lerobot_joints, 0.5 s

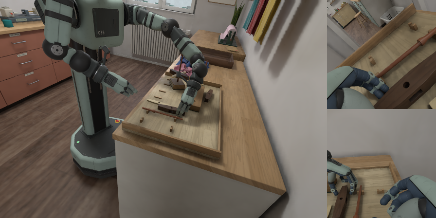R joints 127 7 -25 122 -69 22 -4, 486 -149 940, 7 76 -64, 100 -9 0, 13, tips 14 21 90, 14 58 92, 6 36 62, -8 34 55. L joints 92 -1 11 36 -37 -40 -32, 617 22 830, -17 -9 -98, -44 90 -1, 38, tips 13 -14 105, 20 -65 106, 6 -64 105, -9 -34 55. Torso joints 710. Base. Camera 906 -536 1255, -46 68 -57, 77 63 12
{"right_j1.pos": 127.0, "right_j2.pos": 6.7, "right_j3.pos": -25.2, "right_j4.pos": 121.5, "right_j5.pos": -69.1, "right_j6.pos": 22.2, "right_j7.pos": -4.3, "right_grip.pos": 16, "right_thumb_x.pos": 14.4, "right_thumb_y.pos": 21.1, "right_thumb_z.pos": 90.2, "right_index_x.pos": 14.1, "right_index_y.pos": 57.5, "right_index_z.pos": 91.6, "right_middle_x.pos": 5.5, "right_middle_y.pos": 36.3, "right_middle_z.pos": 62.0, "right_ring_x.pos": -8.4, "right_ring_y.pos": 33.6, "right_ring_z.pos": 55.1, "left_j1.pos": 92.2, "left_j2.pos": -0.7, "left_j3.pos": 10.7, "left_j4.pos": 36.5, "left_j5.pos": -36.9, "left_j6.pos": -40.3, "left_j7.pos": -32.0, "left_grip.pos": 47, "left_thumb_x.pos": 12.7, "left_thumb_y.pos": -14.1, "left_thumb_z.pos": 104.7, "left_index_x.pos": 19.6, "left_index_y.pos": -64.5, "left_index_z.pos": 105.6, "left_middle_x.pos": 5.6, "left_middle_y.pos": -64.4, "left_middle_z.pos": 105.3, "left_ring_x.pos": -8.9, "left_ring_y.pos": -33.8, "left_ring_z.pos": 55.2, "t1.pos": 709.9, "forward.pos": 0.0, "left.pos": 0.0, "turn_left.pos": 0.0}

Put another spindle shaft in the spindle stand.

{"right_j1.pos": 127.0, "right_j2.pos": 6.7, "right_j3.pos": -25.2, "right_j4.pos": 121.5, "right_j5.pos": -69.1, "right_j6.pos": 22.2, "right_j7.pos": -4.3, "right_grip.pos": 17, "right_thumb_x.pos": 14.5, "right_thumb_y.pos": 21.6, "right_thumb_z.pos": 90.3, "right_index_x.pos": 14.3, "right_index_y.pos": 57.5, "right_index_z.pos": 91.5, "right_middle_x.pos": 5.5, "right_middle_y.pos": 36.3, "right_middle_z.pos": 61.7, "right_ring_x.pos": -8.4, "right_ring_y.pos": 33.6, "right_ring_z.pos": 55.2, "left_j1.pos": 91.9, "left_j2.pos": -0.7, "left_j3.pos": 10.7, "left_j4.pos": 36.3, "left_j5.pos": -36.8, "left_j6.pos": -40.2, "left_j7.pos": -32.1, "left_grip.pos": 32, "left_thumb_x.pos": 12.7, "left_thumb_y.pos": -20.1, "left_thumb_z.pos": 104.7, "left_index_x.pos": 19.6, "left_index_y.pos": -57.5, "left_index_z.pos": 105.7, "left_middle_x.pos": 5.6, "left_middle_y.pos": -59.4, "left_middle_z.pos": 105.3, "left_ring_x.pos": -8.6, "left_ring_y.pos": -34.2, "left_ring_z.pos": 54.9, "t1.pos": 709.9, "forward.pos": -0.2, "left.pos": 0.0, "turn_left.pos": 0.0}
